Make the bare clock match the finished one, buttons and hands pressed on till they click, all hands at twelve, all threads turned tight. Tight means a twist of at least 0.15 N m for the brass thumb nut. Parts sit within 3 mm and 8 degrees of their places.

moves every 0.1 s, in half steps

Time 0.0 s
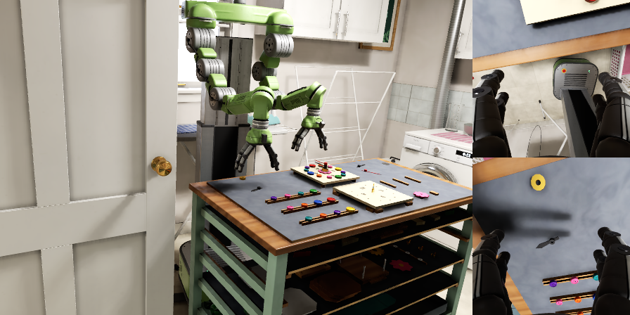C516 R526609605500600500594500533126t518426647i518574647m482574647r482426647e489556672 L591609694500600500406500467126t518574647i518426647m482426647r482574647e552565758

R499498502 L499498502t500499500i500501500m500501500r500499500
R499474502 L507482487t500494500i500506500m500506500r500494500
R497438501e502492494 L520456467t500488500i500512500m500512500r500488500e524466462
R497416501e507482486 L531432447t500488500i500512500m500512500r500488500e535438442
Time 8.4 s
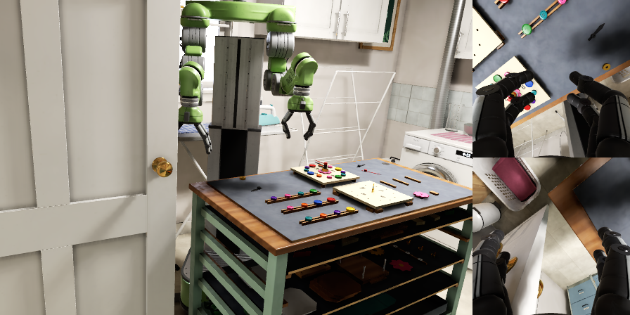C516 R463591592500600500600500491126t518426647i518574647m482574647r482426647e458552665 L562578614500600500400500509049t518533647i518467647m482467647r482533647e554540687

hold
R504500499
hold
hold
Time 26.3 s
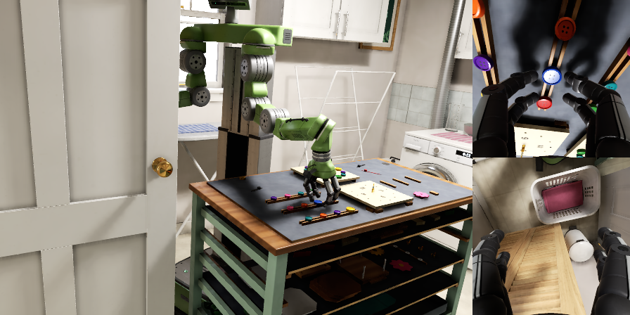C516 R356604687500600500534500406126t518426647i518574647m482574647r482426647e419569722 L580622566514598513432500574032t518523647i518476647m482476647r482524647e542569629

L501496503t500497499i500504499m500504499r500496499
Lt500493498i500510497m500510497r500490497
Lt500489496i500515494m500515494r500485494
Lt500486496i500518494m500517494r500482494
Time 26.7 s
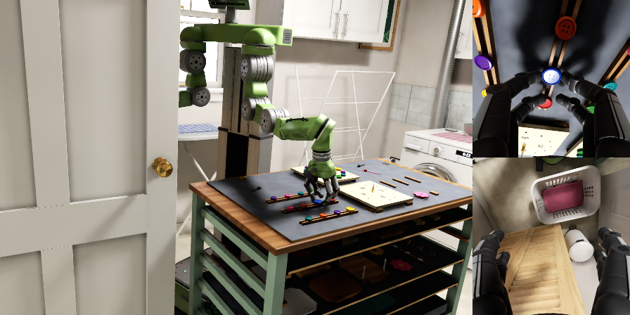C516 R356604687500600500534500406126t518426647i518574647m482574647r482426647e419569722 L580622566514598513432500574023t518519646i518480646m482489643r482512643e542568629

Li500517494r500488496
Lt500487496i500518494r500493498
Lt500487495
hold
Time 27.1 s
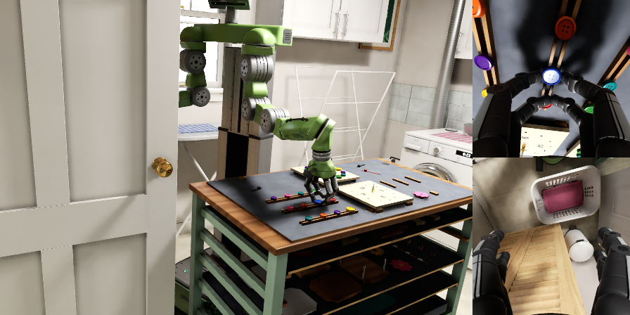C516 R356604687500600500534500406126t518426647i518574647m482574647r482426647e419569722 L580622567514598513432500574022t518519646i518481646m482493642r482506642e542568629

hold
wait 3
L499494504
L499488504
L499484502
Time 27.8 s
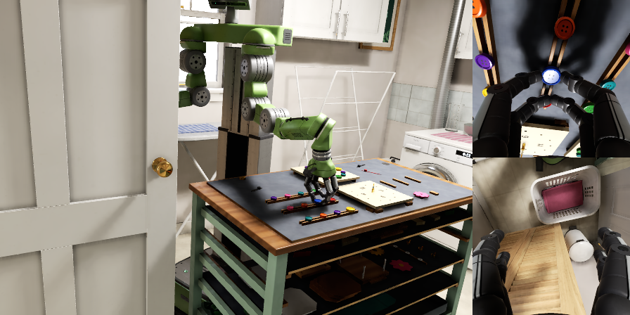C516 R356604686500600500534500406126t518426647i518574647m482574647r482426647e419569722 L580621567514598513432500574022t518519646i518480646m482493642r482506642e542568629

L501480503
L501472503
L504468506
L529470514
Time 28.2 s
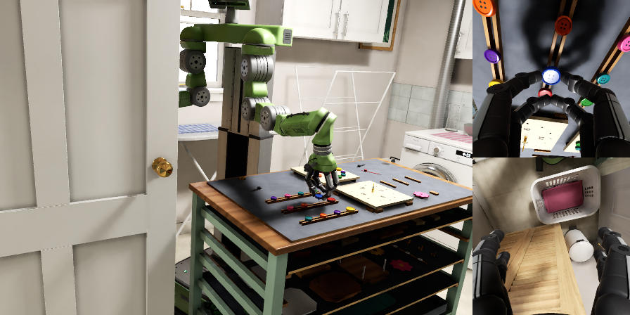C516 R356604686500600500534500406126t518426647i518574647m482574647r482426647e419569722 L580616567514598513432500574022t518519646i518480646m482493642r482506642e542565629

L558476527
L590484540
L610490549e549502506
L617492552
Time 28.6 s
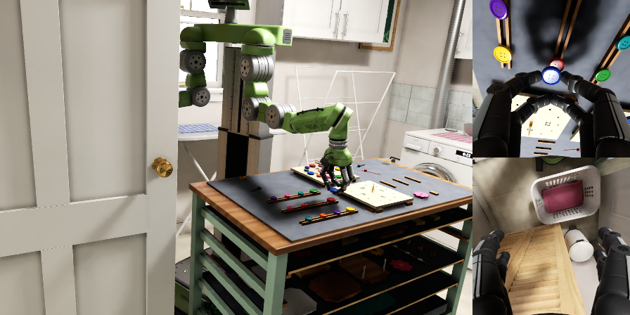C516 R356604687500600500534500406126t518426647i518574647m482574647r482426647e419569722 L597612574514598513432500574022t518519646i518480646m482493642r482506642e549564631

L616494549
L594498541
L566506529
L532506518
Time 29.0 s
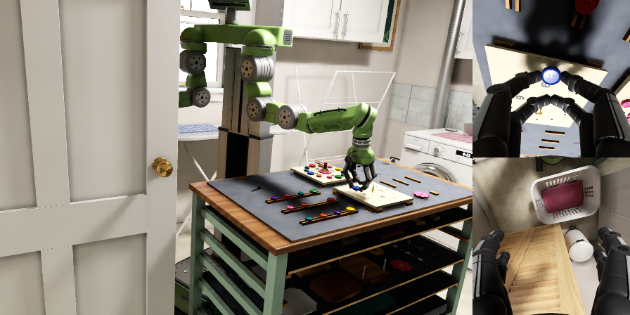C516 R357604687500600500534500406126t518426647i518574647m482574647r482426647e419569722 L617613582513598513432500574022t518518646i518480646m482493642r482506642e559564632

L510500508
hold
L499498502
hold
